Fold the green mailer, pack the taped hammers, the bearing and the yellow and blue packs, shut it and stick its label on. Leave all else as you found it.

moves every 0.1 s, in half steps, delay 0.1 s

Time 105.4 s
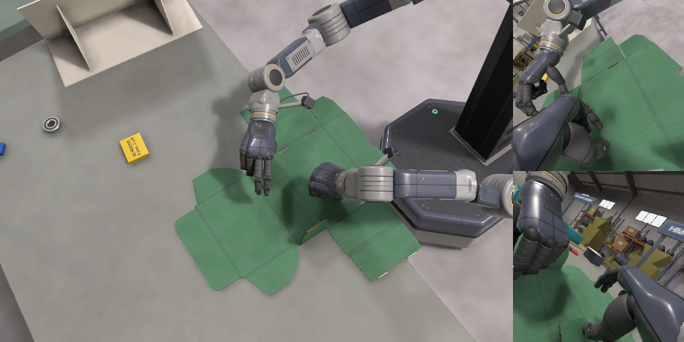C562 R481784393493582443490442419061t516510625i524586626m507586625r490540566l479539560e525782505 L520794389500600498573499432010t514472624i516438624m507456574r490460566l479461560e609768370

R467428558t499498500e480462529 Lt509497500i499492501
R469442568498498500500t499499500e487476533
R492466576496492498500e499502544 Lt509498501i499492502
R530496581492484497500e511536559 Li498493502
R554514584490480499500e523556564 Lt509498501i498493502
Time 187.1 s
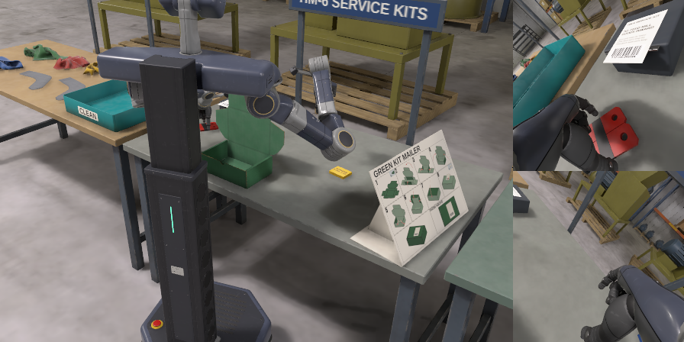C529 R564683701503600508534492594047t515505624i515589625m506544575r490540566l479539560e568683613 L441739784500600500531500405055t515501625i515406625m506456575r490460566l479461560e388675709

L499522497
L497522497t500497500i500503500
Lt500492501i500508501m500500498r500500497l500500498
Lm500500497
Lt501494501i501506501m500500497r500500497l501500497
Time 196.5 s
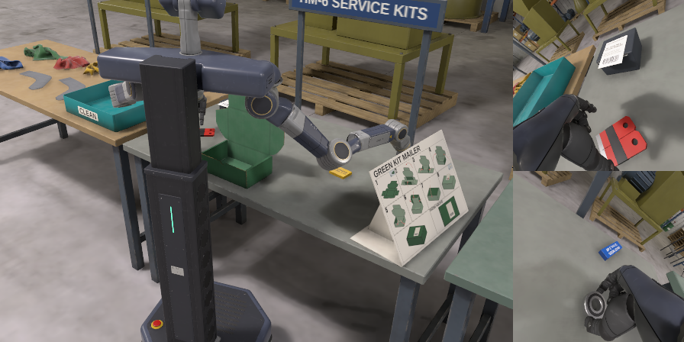C529 R646738670500600499579501561025t516519624i515574625m506544569r490540560l479539555e565688605 L439724768500600500501500400069t515510624i515397625m506456574r490460566l479461560e370672703

R481432505503496499500m500500497r500501498l500501498
R453432516503488499500
R428444525501484498500m500500497r499501498l500501498e491508479
R412458531501482498500
R404468535503480499500
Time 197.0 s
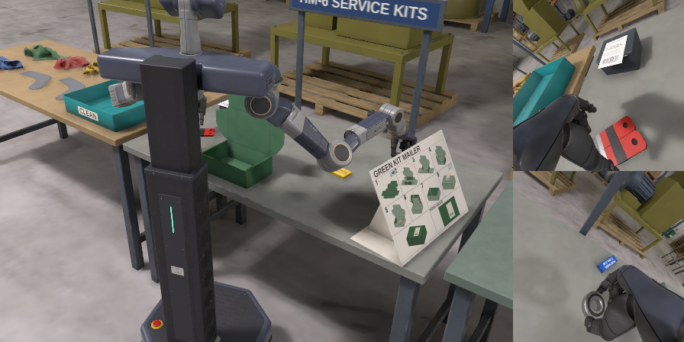C529 R637722673501600501575499566025t516519624i515574625m506544564r490541557l479540552e564688601 L439724768500600500501500400069t515510624i515397625m507456574r490460566l479461560e370672703

R402476536503480499500m500501499r500502499l500501499
R402480536502480501500e482520497
R402482536502480501500e486516498
R402482534503480499500e484516502
R402482536503480499500e484514507
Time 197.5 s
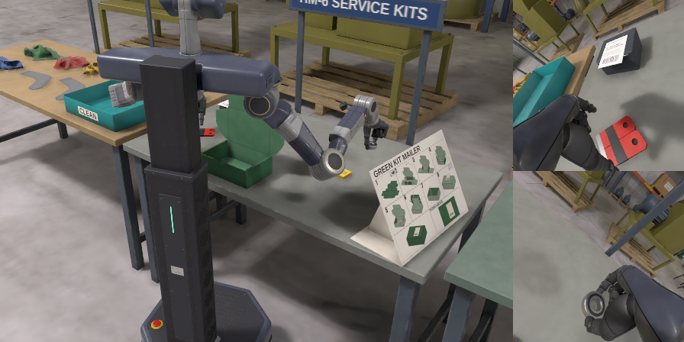C529 R611715684503600503561496579025t516519624i515574625m506545563r490543556l478542551e558694598 L439724768500600500501500400069t515510624i515397625m507456574r490460566l479461560e370672703

R402482536502480501500e487512510
R402484534502480501500e490512513
R402486534503482499500e491510516
R404484535503482499500e494508519
R404484535503480499500e497504523
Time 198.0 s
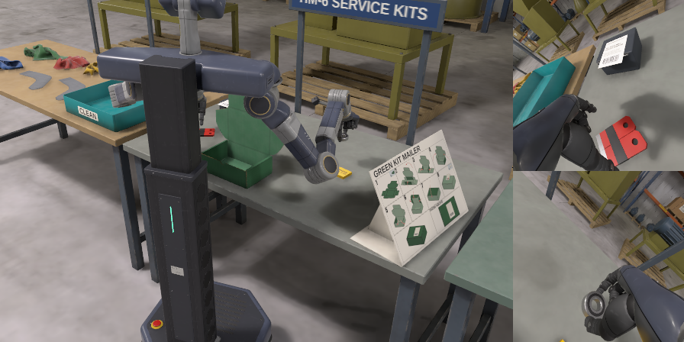C529 R584711694504600506546493589025t516519624i515574625m506545563r490543556l478542551e554698601 L439724768500600500501500400069t515510624i515397625m507456574r490460566l479461560e370672703

R402484534503480499500e500504526
R425488526502486501500e502502522
R465494512
R493498501502498501500
L501498498
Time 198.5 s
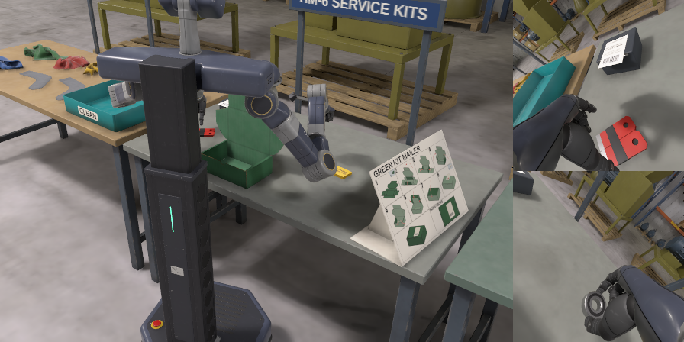C529 R564708702503600508533492594025t516519624i515574625m506545563r490543556l478542551e553699606 L439724768500600500501500400069t515510624i515397625m507456574r490460566l479461560e370672703

hold
Rt500518496
hold
hold
hold
L499530497500498500500t500493501i500505501
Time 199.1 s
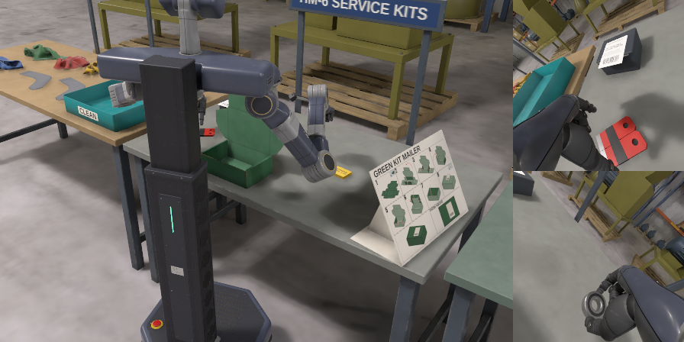C529 R564708702503600509533491594025t515519624i515574625m506545563r490543556l478542551e553699606 L439724768500600500501500400069t515510624i515397625m507456574r490460566l479461560e370672703

L497558497
L497562497500498500500t500494500i500505500
R499498497 L498550499i500503500e509520493
L499538497t500496501i500505501m500500499e508512497
L499528497t500498500i500502500m499500500e505510498
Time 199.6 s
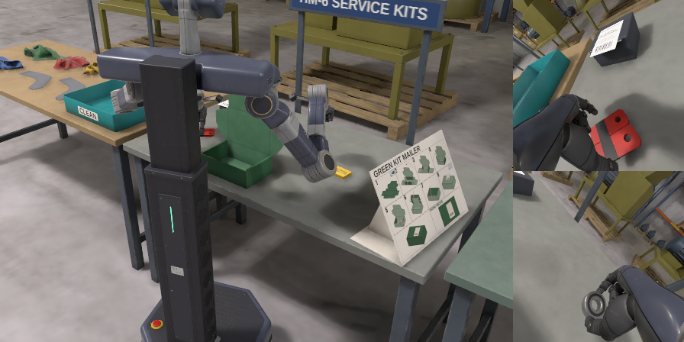C529 R564708702503600509533491594025t515519624i515574625m506545563r490543556l478542551e553699606 L439735768500600499503499400058t515503624i515403625m507456574r490460566l479461560e372678701

L498524499t500493501i500506501m500500499l500500499e505510498
L498522499t500487501i500511501m500500497r500500497l500500498e507508499
L497522497t500482501i501515501l501500497
Lt500483501m500500497r500500497
L497524497t501482500i501515500m500500497r500500497l501499497
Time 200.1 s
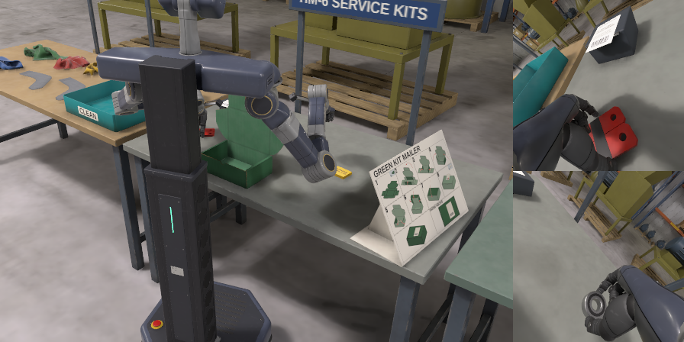C529 R564708701503600509533491594025t515519624i515574625m506545563r490543556l478542551e553699606 L439740768501600501503501400053t515500625i514408626m506456572r490460564l479461558e373679700

Lt501484500m500500497r500500497
Lt501483500i501514500m500500497r500500497l500500498
Lt502479500i502517500m500500497r500499497l500500498
L495526496m500500497l500500498
Lt502477499i502519499m500500497r500499498l500499498
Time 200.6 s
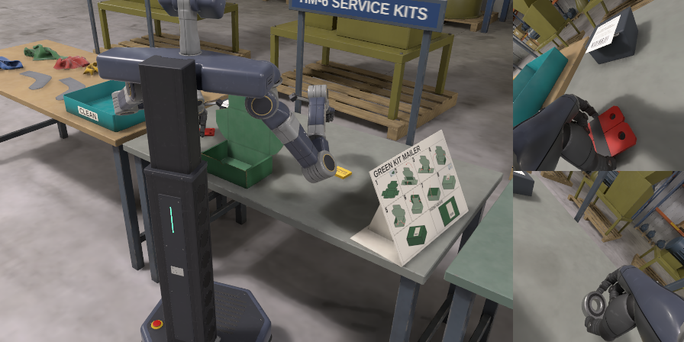C529 R564708702503600509533491594025t515519624i515574625m506545563r490543556l478542551e553699606 L439740769501600501502501400048t514497625i514412626m506456567r490460559l479461554e373679700

Lm500500497r500499498
hold
hold
Lt502477498i502519499m500499499r499499499l500499499
hold
hold
Lt501476498i502521498r500499499
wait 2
Lt502474498i502522498
L496522494
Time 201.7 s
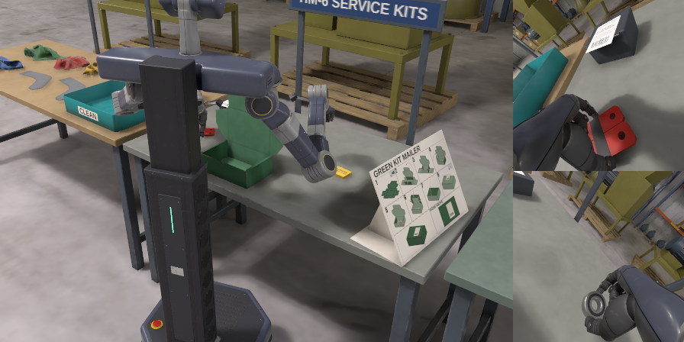C529 R564708702503600509533491594025t515519624i515574625m506545563r490543556l478542551e553699606 L439740769501600501502501400047t514496624i514413625m506455562r490457556l478459551e373679700

L496510494
L496496494
L495482496
L497470497
R499496493500500500500 L499460497
L500458496
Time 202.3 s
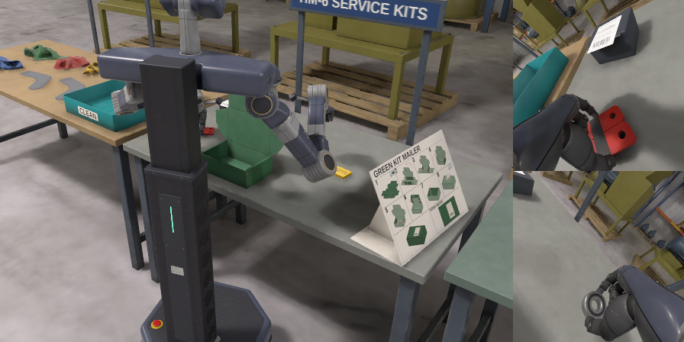C529 R564708702503600508533491594025t515519624i515574625m506545563r490543556l478542551e553700606 L439738769500600500503500400046t515494624i515412625m506455562r490457556l478459551e372679700

L499472497
R500500500 L501488498e501490507
Le502492505
hold
hold
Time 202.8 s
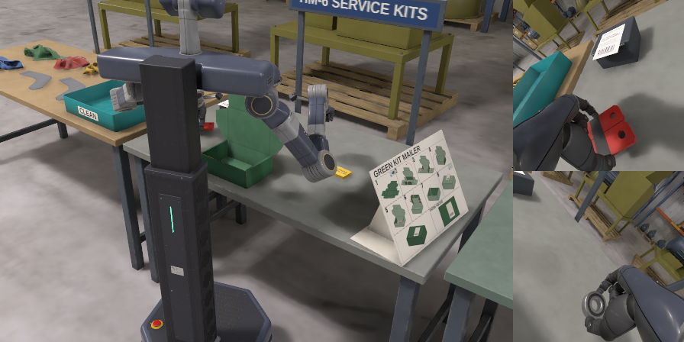C529 R564708702503600508533491594025t515519624i515574625m506545563r490543556l478542551e553699606 L439733768500600500503500400046t515494624i515412625m506455562r490457556l478459551e371676701

hold
hold
hold
hold
L495492491500502500500
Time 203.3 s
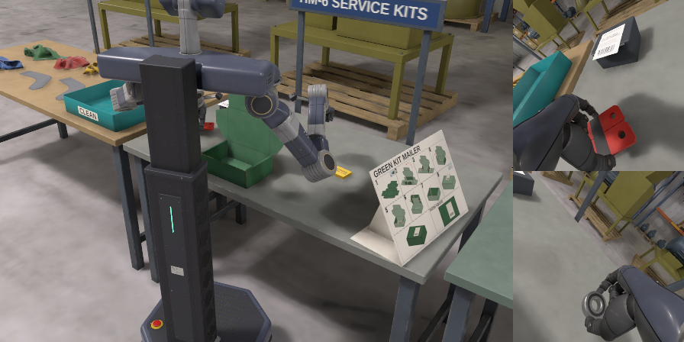C529 R564708702503600508533491594025t515519624i515574625m506545563r490543556l478542551e553699606 L439733768500600500503500400046t515494624i515412625m506455562r490457556l478459551e371676701

L490486483500504500500
L481480473503506499500
L471474465504510500500
L464466455504514500500e449488466
L458460449503516499500e441482459
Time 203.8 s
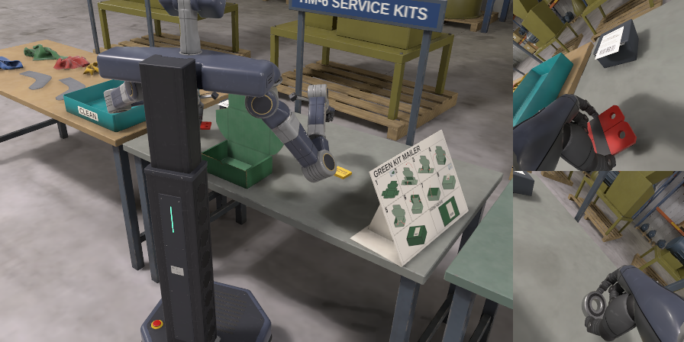C529 R564708702503600508533491594025t515519624i515574625m506545563r490543556l478542551e553699606 L436730764500600501499501400046t515494624i515412625m506455562r490457556l478459551e365676697

L456460443503516499500e442482451
L456460443504516501500e444480445
L456458443504516500500e446476442
L456460443503516499500e447472438
L458460444503516499500e451470433
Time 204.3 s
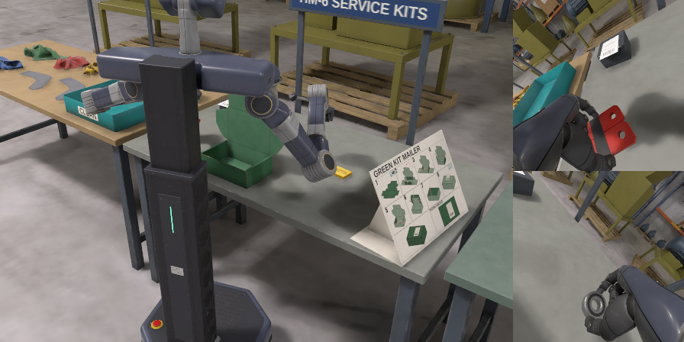C529 R564708702503600508533491594025t515519624i515574625m506545563r490543556l478542551e553699606 L423719749501600505483505402046t515494624i515412625m506455562r490457556l478459551e348671682

L459460447503516499500e457466431
L463464453503514499500e463466436
L469470459503510499500e473470444
L479480472500508500500e483476463
L488486482500506500500e490484477
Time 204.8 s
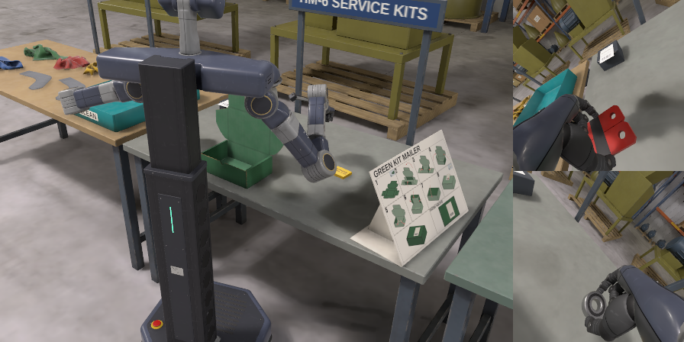C529 R564708702503600508533491594025t515519624i515574625m506545563r490543556l478542551e553699606 L412710736503600508470509405046t515494624i515412625m506455562r490457556l478459551e337663663

L495492491e496492490
Le498496499
L499496497
hold
B499500499
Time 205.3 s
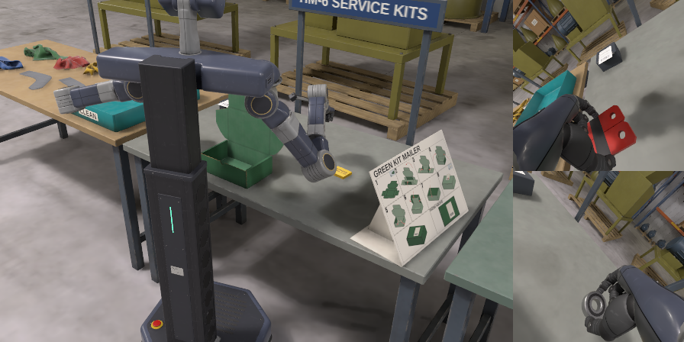C529 R564708702503600508533491594025t515519624i515574625m506545563r490543556l478542551e553699606 L411708734503600508467509406046t515494624i515412625m506455562r490457556l478459551e335661660

B493501491
B481503475
B469506458
B459508445
B453509438
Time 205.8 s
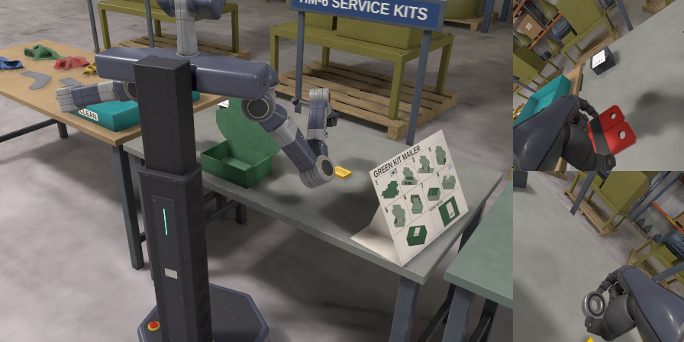C529 R567709688504600507540492591025t515519624i515574625m506545563r490543556l478542551e549699591 L416709730503600507461508408046t515494624i515412625m506455562r490457556l478459551e335661660

B452509436
B455509439
B462507448
B471505461
B484503478
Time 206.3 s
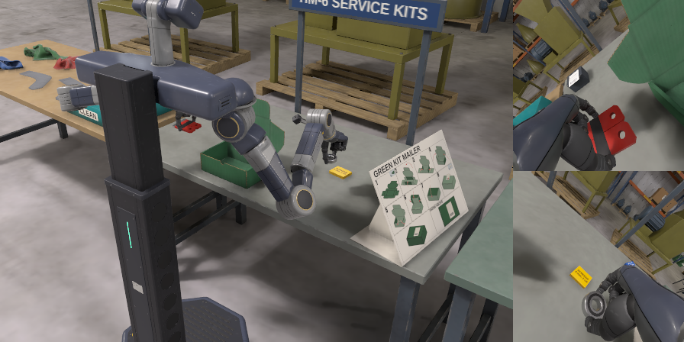C529 R567708637505600507559491580025t515519624i515574625m506545563r490543556l478542551e529699549 L430708712505600507441509420046t515494624i515412625m506455562r490457556l478459551e337661665

hold
hold
hold
hold
hold
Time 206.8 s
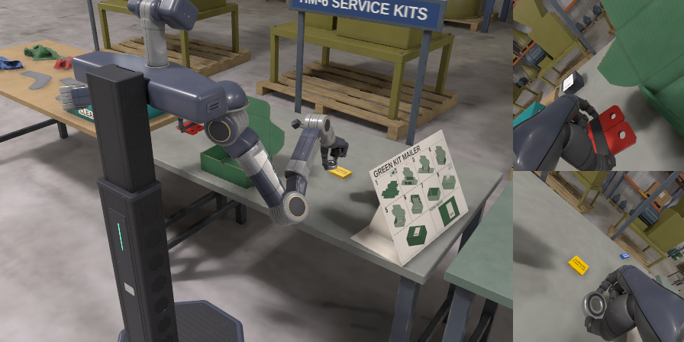C529 R567709630505600507562491578025t515519624i515574625m506545563r490543556l478542551e524699542 L433709711505600507438508422046t515494624i515412625m506455562r490457556l478459551e337661666

hold
hold
hold
R460500510500486500500 L505496493500506500500
R417498518500470500500 L510494487500514500500
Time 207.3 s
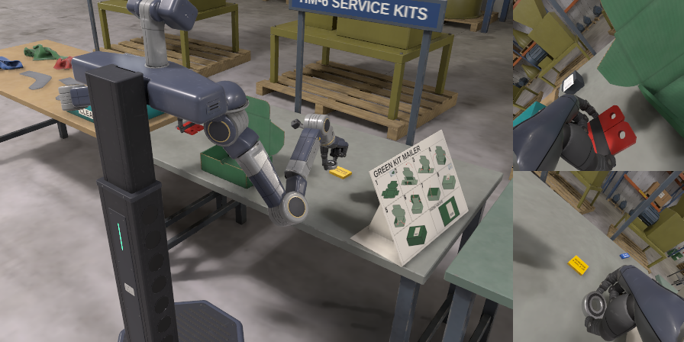C529 R567708629506600507562491578025t515519624i515574625m506545563r490543556l478542551e524699542 L433708710505600507438509422046t515494624i515412625m506455562r490457556l478459551e337661665

R401496521500464500500 L514494482500520500500
R401498521500464500500e490508503 L520496478500526500500
R405500522500466500500e494504504 L528498473499534502500
R407500521500466500500e497504507 L535500467497542501500
R405500522499464502500e501504513 L536502463497546501500
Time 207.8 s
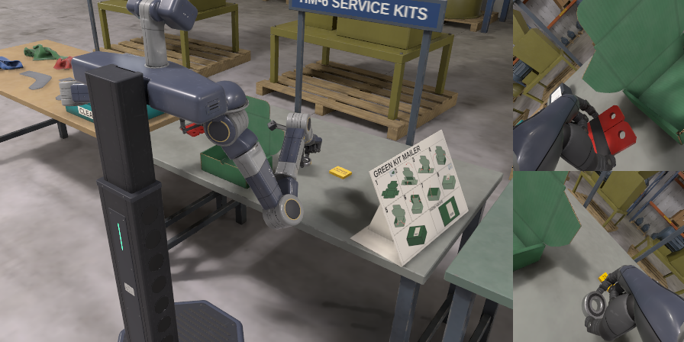C529 R542708636504600508536491593025t515519624i515574625m506545563r490543556l478542551e520702543 L438708705506600505422508438046t515494624i515412625m506455562r490457556l478459551e337656668

R406500520499466502500e504504517 L536502463499546502500
R424498517502472501500e505502515 L537502461499546502500
R446498511502480501500 L535502460499546502500
R473498504499490502500 L535502460499546502500t500476498i502524498
R492498499 L536502463499546502500
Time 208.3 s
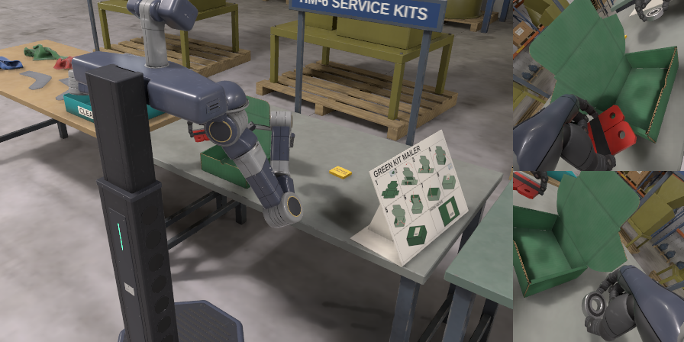C529 R520709641501600509508491599025t515519624i515574625m506545563r490543556l478542551e521703547 L448710695505600501403505477046t515494624i515412625m506455562r490457556l478459551e343650678

L537500461499546502500
L537500461501546503500
L538498464501546503500e553508541
L538498464499546502500e555506539
L538498464499546502500
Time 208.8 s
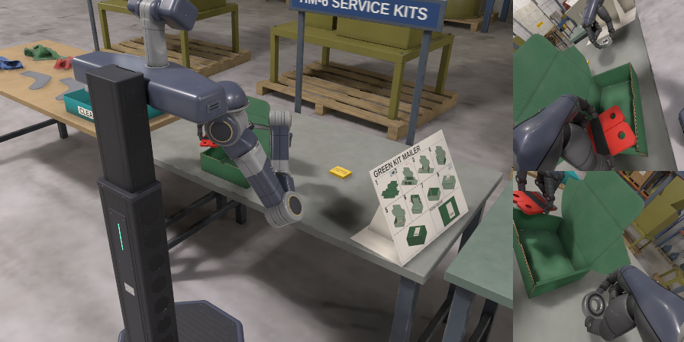C529 R519708642501600508507492599025t515519624i515574625m506545563r490543556l478542551e521703547 L458711685502600500402502521046t514494624i515412625m506455562r490457556l478459551e355652688

L538498466502544501500
L531502471502538501500
L523506479502530501500t503476498
L514508486502522501500
L507508492500516500500
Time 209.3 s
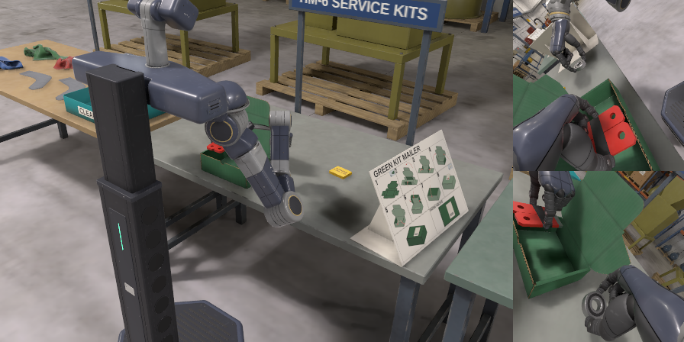C529 R519709642500600508507492599025t515519624i515574625m506545563r490543556l478542551e521703547 L467712677501600500417501556046t514494624i515412625m506455562r490457556l478459551e370656696

L501504496500508500500
L499498497
Le501492503
hold
hold
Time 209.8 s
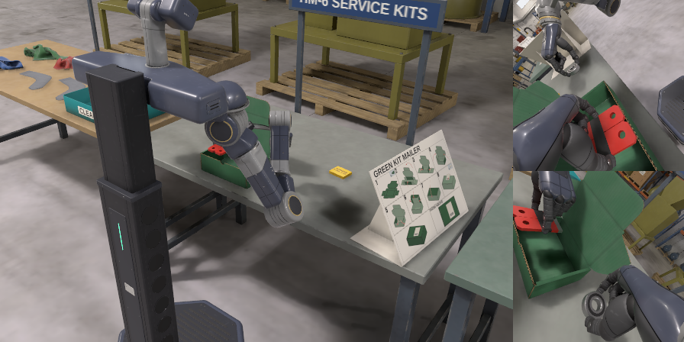C529 R519709642500600508507492599025t515519624i515574625m506545563r490543556l478542551e521703547 L469714677500600500422500562046t515494624i515412625m506455562r490457556l478459551e373657697

L516516515
L527538530
L520560521e530530501
L506572507e517536494
L498574499e511542489
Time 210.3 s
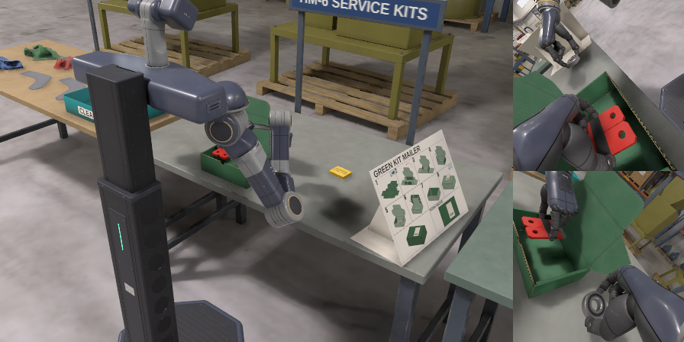C529 R519708642500600508507492599025t515519624i515574625m506545563r490543556l478542551e521703547 L472720681500600500422500562046t515494624i515412625m506455562r490457556l478459551e378661697

L497568497e510534491
L499550497e509526493
L499532497e507520494
L499514497
hold
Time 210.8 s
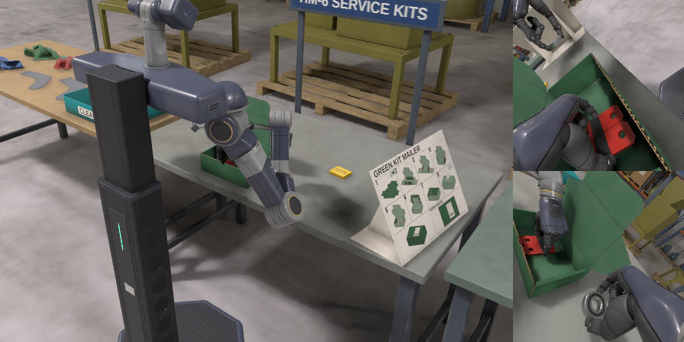C529 R519709642500600508507492599025t515519624i515574625m506545563r490543556l478542551e521703547 L473739681500600500422500562046t515494624i515412625m506455562r490457556l478459551e379670694

hold
L498500499t500488500i501512500
R496500500 L498498499t501500500i500500501
R483498510500498500500 L498492499t500502500i500498500
R468496521500496500500 L499480497t500502500i500497500
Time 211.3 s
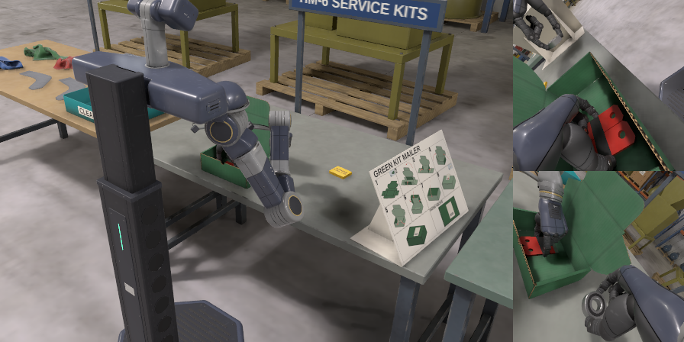C529 R518709642500600508507492599025t515519624i515574625m506545563r490543556l478542551e521703547 L472739681500600500422500562048t516496624i515411626m506455562r490457556l478459551e379670694

R446500539498494499500 L501450498t500503500i500497500
R423504551496492499500 L498422499t500507500i500494500m500501503r500502502l500501501e497458514
R415506556496492499500 L498410499t500506500m500501506r500501503l500501503e496448516
R415508556497492501500 L491412501500498500500m500500507r500502507l501503504e487452510
R413510556497492501500 L463424511498490499500m500500506l501501505
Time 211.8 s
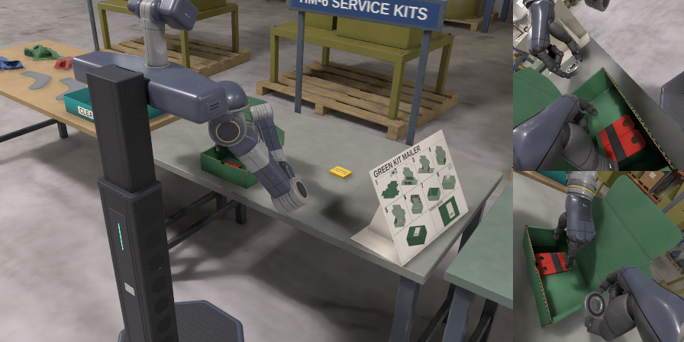C529 R500710655500600505500495600025t515519624i515574625m506545563r490543556l478542551e527701563 L472722681501600500421500562058t515503624i515404626m506456567r490459558l478460553e378662697

R413508556498492499500 L432440524497482497500m500500506
R413504556498492499500e495476593 L410464546496478494500t500499500r500500502l500500502e404492455
R413500556498492499500e491470593 L404484563496478494500r500500502l500500502e409500446
R416500559497492501500e480470593 L404492572497480497500r500500502e425506446
R422502555497492501500e473472584 L409492576497480497500r500500502l500500502e440506450
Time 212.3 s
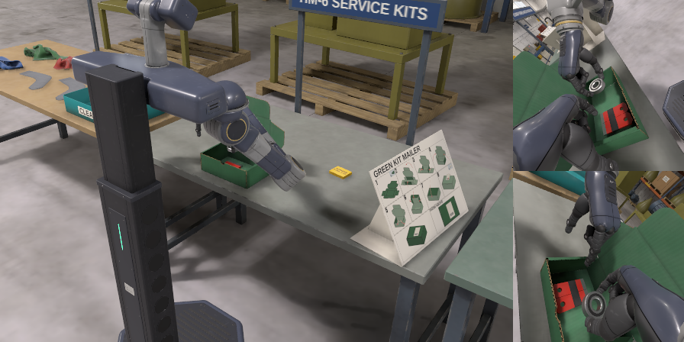C529 R477712671501600501493499600025t515519624i515574625m506545563r490543556l478542551e526695588 L452710693505600498412505547057t516502624i515404626m506456574r490460564l478461558e357657688

R448508537 L412490579497478497500e451504455
R475512518500496500500 L419488573499480497500e465502464
R492508503 L451492541499488497500e480502479
R499502497 L485496511
L501498498
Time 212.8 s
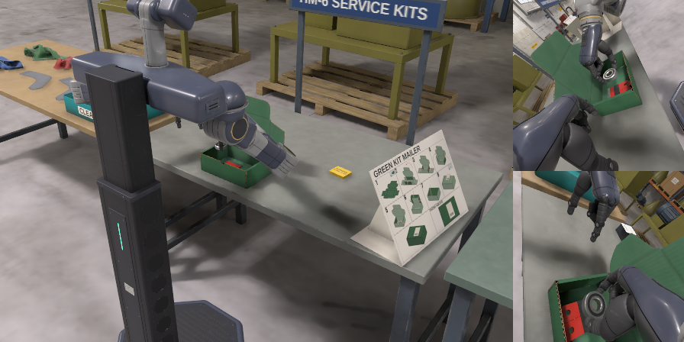C529 R467714679501600500489500599025t515519624i515574625m506545563r490543556l478542551e521691601 L433708710509600497406510532057t516502624i515404626m506456574r490460566l478461559e344658677

hold
R501498498
hold
hold
L501498496
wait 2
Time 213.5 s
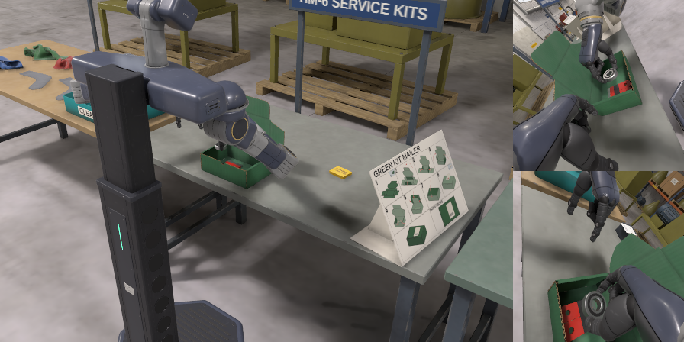C529 R467714679500600500489500599025t515519624i515574625m506545563r490543556l478542551e521692601 L433708710509600497406509532057t516502624i515404626m506456574r490460566l478461559e344658677

hold
R515516517
R526536532
R521554523
R509566506
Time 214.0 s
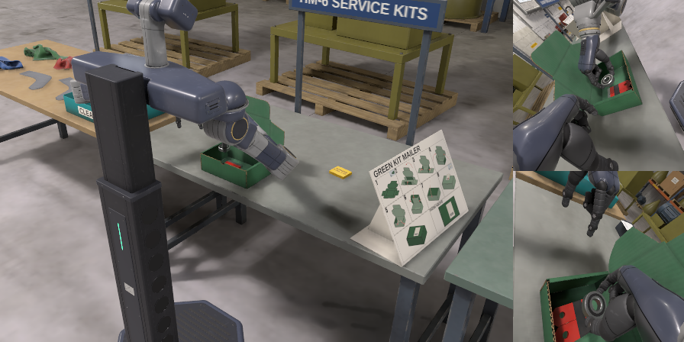C529 R470718683500600500489500599025t515519624i515574625m506545563r490543556l478542551e521692600 L433708710509600497406509532057t516502624i515404626m506456574r490460566l478461559e345658677

R501570496
R500564496e491520479
R499548497e494512487
R501532498e495508491
R501516498
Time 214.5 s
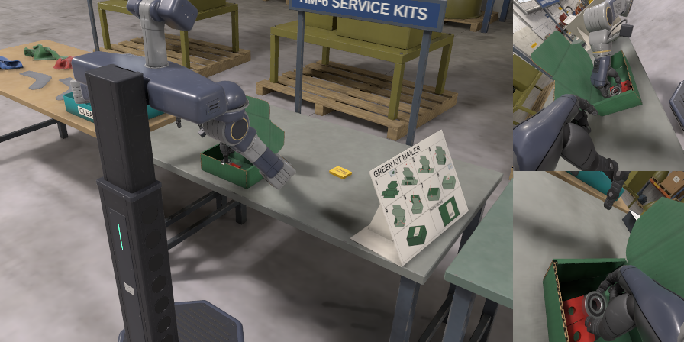C529 R470736684500600500488500599025t515519624i515574625m506545563r490543556l478542551e519698594 L433708710509600497406509532057t516502624i515404626m506456574r490460566l478461559e344658677

hold
hold
hold
Rt501509499i501491499 L511500446t499492500i500507500
R500500496t500501500i500500501 L519498393t499488500i500511500e469500464
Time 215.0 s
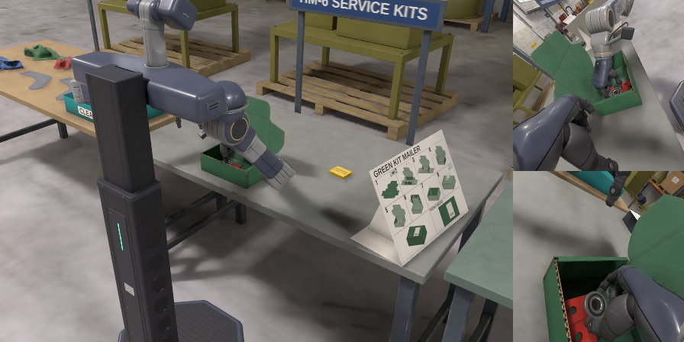C529 R471737684500600500489500599025t515519624i515574625m506545563r490543556l478542551e518698594 L433709709508600497406509532057t515502624i515405626m506456574r490460566l478461559e345658677

R500494496t500499500i500502500 L521496373t500489500i500510500e468494461
R500482496t500498500i500502500 L518496380t500495500i500503500l501500500e476492469
R501452498t500496500i500503499 L512498416500500500500i500501500
R501426498t500492500i500508500m500499503r500499502l500499501 L506498457t500496500i500504500
R505418493500502500500t500485500i500515500m500499507r500497503l501497503 L502500484t501488499i501513499m500500497r500500498l500500498
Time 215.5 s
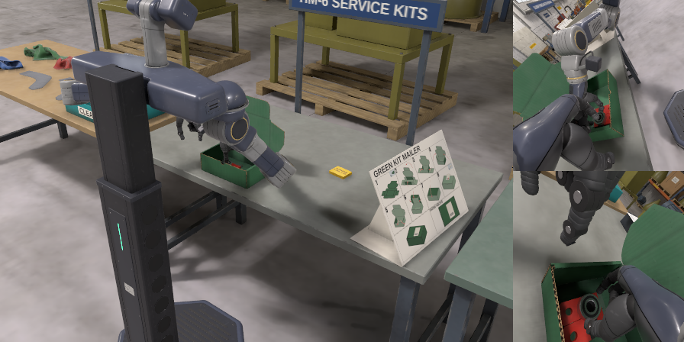C529 R471732684500600500489500599030t515517624i515577625m506545563r490543556l478542551e519697595 L438708682508600498406509532040t515491624i515415626m506456574r490460566l479461559e338657669

R512420481500506500500t500484500i500515500m500498507r500498506l501498505e519476516 Lt500498500i500502500m500500501r500500501l500499500
R535430451500514500500m500500506r500499504e528490485 Lt500504500i500496500r500500501l500500501
R560444425500520500500i500504500m500500505r500500503l500500502e528508451 Lm500500502
R574458411499522502500r500500502l500501503e525518432
R581466410497524501500r500500502e522520425 Lt500501500
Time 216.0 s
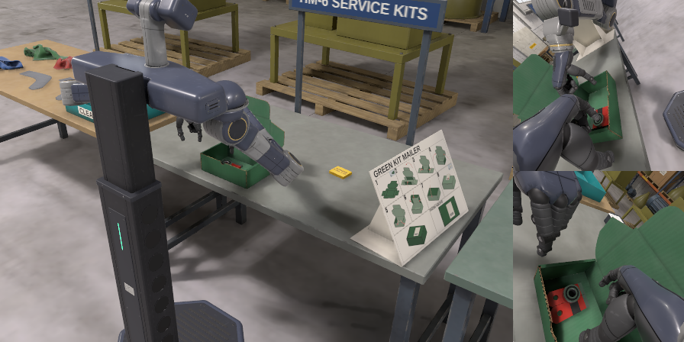C529 R480711672500600501500499600056t515498624i515595625m506543573r490540562l478539556e525694593 L438708681508600497406509532038t515489624i515417626m506456574r490460566l479461560e337657668

R588472415498524499500r500500502l500500502e517518421
R594478421498524499500r500500502l500500501e511516418
R601482431498524499500r500500502e508512421
R610486445498522499500l501500501e505506429
R617494465498522499500m500500501e505500444
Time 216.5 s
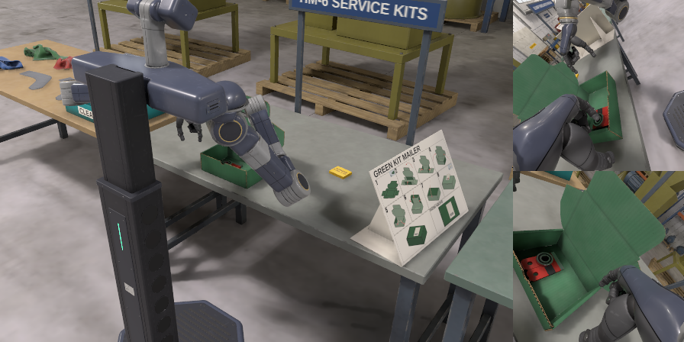C529 R503705653500600501521499598056t515498624i515595626m506543574r490540565l478540559e528699570 L438708680508600497406509532039t515490624i515417626m506456574r490460566l479461560e337657668

R621502484498524499500e509494461
R621508504498524499500
R620514518500524500500
R617520530501524498500
R614524539501524498500
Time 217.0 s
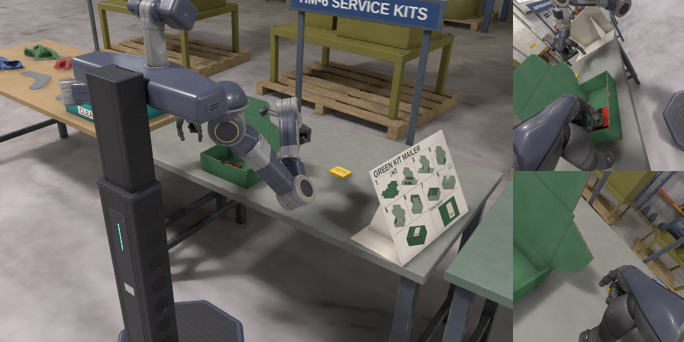C529 R539707651499600500544501590056t515498624i515595626m506543575r490540566l479539559e531697561 L438708680508600497406509532039t515490624i515417626m506456574r490460566l479461560e337657668

R609528546501524498500e526474528
R607532550501524498500e525472534
R604536553501524498500e521472543
R601542554501524498500e516472552
R597550554503524497500e510474556
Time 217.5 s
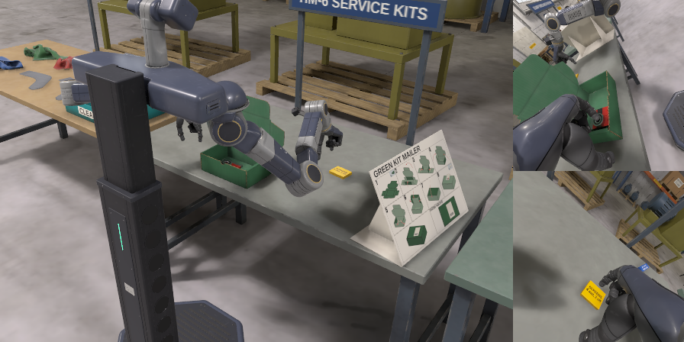C529 R569716664499600499563502578056t515498624i515595626m506543575r490540566l479539559e537690570 L438708680508600497406509532039t515490624i515417626m506456574r490460566l479461560e337657668

R585554547503522497500e505476556
R550536526501514496500
R516512509
hold
hold
